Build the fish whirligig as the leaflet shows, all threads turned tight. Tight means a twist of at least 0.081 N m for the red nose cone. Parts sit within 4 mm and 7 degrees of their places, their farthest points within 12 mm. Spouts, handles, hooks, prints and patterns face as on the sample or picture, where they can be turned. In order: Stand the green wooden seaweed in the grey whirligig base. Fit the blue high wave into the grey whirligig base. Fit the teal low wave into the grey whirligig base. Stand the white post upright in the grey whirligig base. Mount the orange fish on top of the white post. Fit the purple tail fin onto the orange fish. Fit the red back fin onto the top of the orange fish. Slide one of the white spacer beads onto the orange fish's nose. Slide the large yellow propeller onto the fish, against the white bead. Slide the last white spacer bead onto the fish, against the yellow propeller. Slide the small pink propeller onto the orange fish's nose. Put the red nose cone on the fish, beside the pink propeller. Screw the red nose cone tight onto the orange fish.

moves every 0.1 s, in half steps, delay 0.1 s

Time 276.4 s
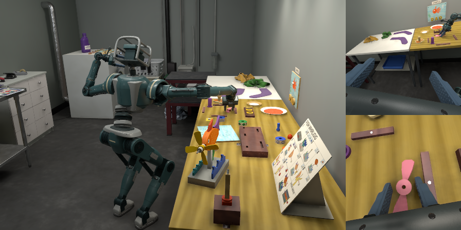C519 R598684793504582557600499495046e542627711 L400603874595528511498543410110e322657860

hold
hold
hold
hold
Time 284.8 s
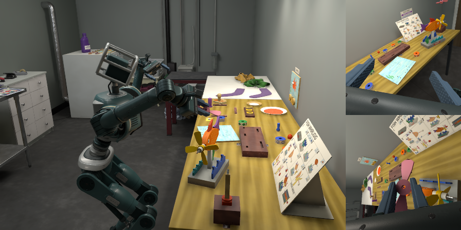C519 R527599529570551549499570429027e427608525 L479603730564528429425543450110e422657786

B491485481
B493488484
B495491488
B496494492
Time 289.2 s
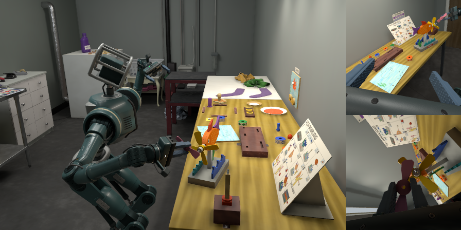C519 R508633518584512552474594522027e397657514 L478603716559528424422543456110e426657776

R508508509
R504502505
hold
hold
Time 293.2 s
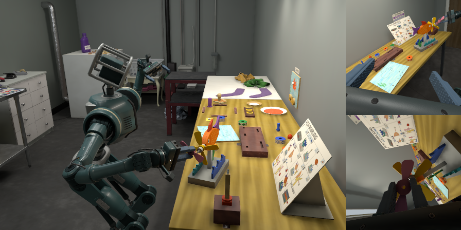C519 R512639519584511552474594522027e398656514 L478603716559528424422543456110e426657776

R513518500
R511512501
R509508505
R508506506
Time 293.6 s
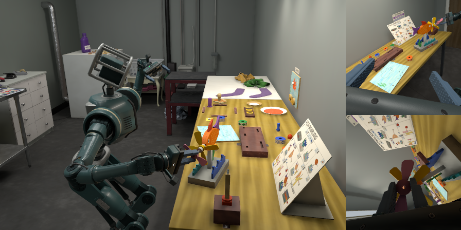C519 R515642520584511552474594522027e400656513 L478603716559528424422543456110e426657776

R505502509
R505500509
R505500509
R505500512
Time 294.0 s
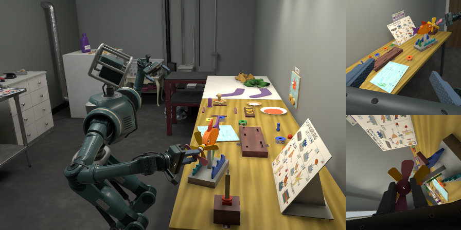C519 R516643521584511552474594522027e400655513 L478603716559528424422543456110e426657776

R503500510
R504500507
R504500507
R504502507
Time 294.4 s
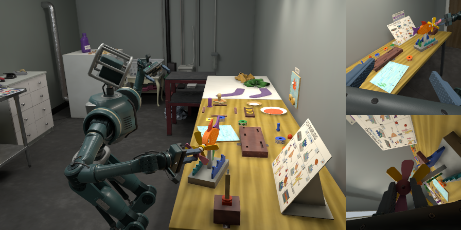C519 R517643523584511552474594522027e400655513 L478603716559528424422543456110e426657776

R504502507
R502502506
R502502506
hold
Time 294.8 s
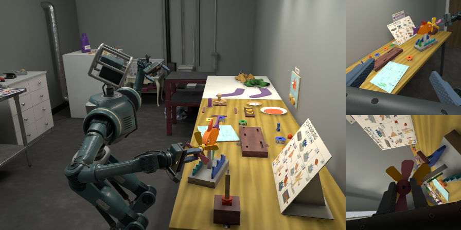C519 R518643525585511552474594522027e400654513 L478603716559528424422543456110e426657776

hold
hold
hold
hold
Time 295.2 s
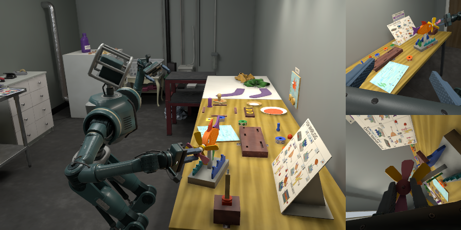C519 R518643525584511552474594522027e400654513 L478603716559528424422543456110e426657776

hold
hold
hold
hold
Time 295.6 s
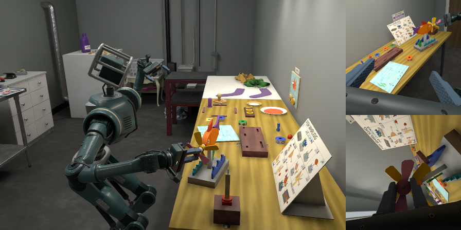C519 R518643525584511552474594522027e400654513 L478603716559528424422543456110e426657776

hold
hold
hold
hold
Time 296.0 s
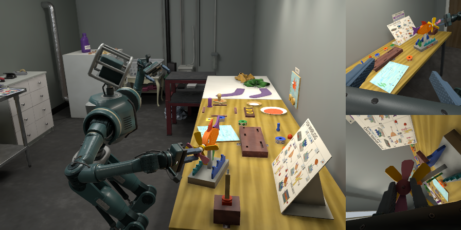C519 R518643525584511552474594522027e400654513 L478603716559528424422543456110e426657776

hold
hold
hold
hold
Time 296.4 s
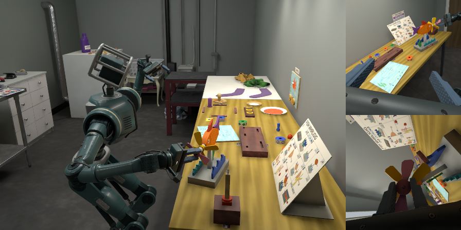C519 R518643525584511552474594522027e400654513 L478603716559528424422543456110e426657776

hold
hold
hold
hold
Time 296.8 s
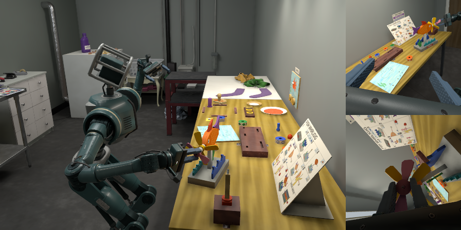C519 R518643525584511552474594522027e400654513 L478603716559528424422543456110e426657776

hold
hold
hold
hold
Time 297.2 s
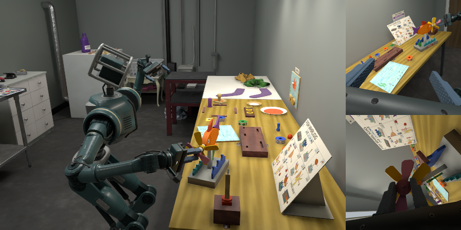C519 R518643525584511552474594522027e400654513 L478603716559528424422543456110e426657776

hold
R500500500498500501500
R501500502497500503500
R503498503494500502500
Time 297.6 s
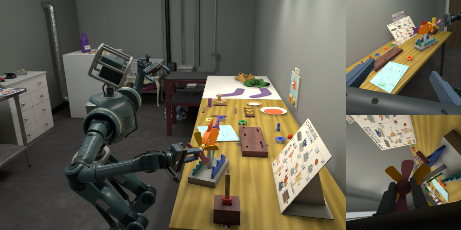C519 R518643525584512552473594521027e400654513 L478603716559528424422543456110e426657776

R501500504491502505500
R502500506491502505500
R502498506493500504500
R504498505494500502500
